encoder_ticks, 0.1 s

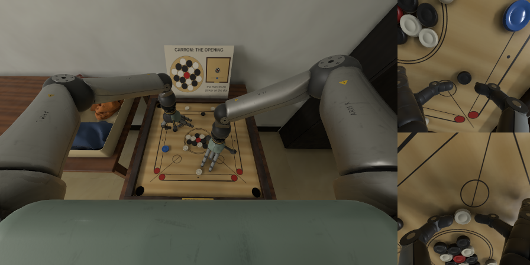R joints 93 18 -126 108 -55 -8 27, 428 -89 4, 0 0 -100, -86 51 0, 36, tips 0 -28 129, 23 103 129, 0 26 130, -23 103 129. L joints 84 23 -106 77 -70 -2 69, 579 144 26, 1 0 -100, -25 97 0, 36, tips 0 28 129, 23 -102 129, 0 -26 130, -23 -102 130. Torso joints 714. Base. Head 0 57. Camera 126 0 677, 54 0 -84, 0 -100 0
3103,2258,616,3275,1417,1958,2350,36,0,-28,129,23,103,129,0,26,130,-23,103,129,3001,2309,837,2927,1249,2023,2837,36,0,28,129,23,-102,129,0,-26,130,-23,-102,130,714,0,0,2048,2048,2697

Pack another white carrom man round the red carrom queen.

3094,2260,619,3270,1416,1952,2344,23,0,-20,129,23,103,129,0,18,130,-23,102,129,2999,2308,838,2925,1249,2022,2836,36,0,28,129,23,-102,130,0,-26,130,-23,-102,130,714,0,0,2048,2049,2697
